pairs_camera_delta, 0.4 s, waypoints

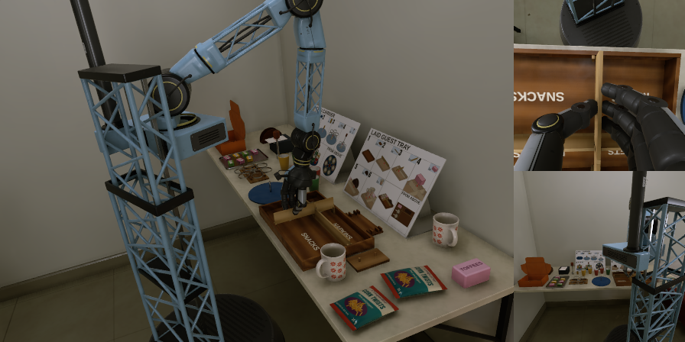R 144 141 1479, -10 92 37, -30 -39 87, 0, tips 0 -13 175, 30 10 177, 0 10 178, -30 10 178. Base. Camera 822, -12 -91 -40

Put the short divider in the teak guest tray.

position x=+2 y=+6 z=+0 rotation rx=+5.0 ry=-1.2 rz=+1.1 thumb thumb_x=+0 thumb_y=+25 thumb_z=-12 index index_x=+0 index_y=-16 index_z=-8 middle middle_x=+0 middle_y=-18 middle_z=-8 ring ring_x=+0 ring_y=-16 ring_z=-8 | base forward=+0 left=+0 turn_left=+0.0
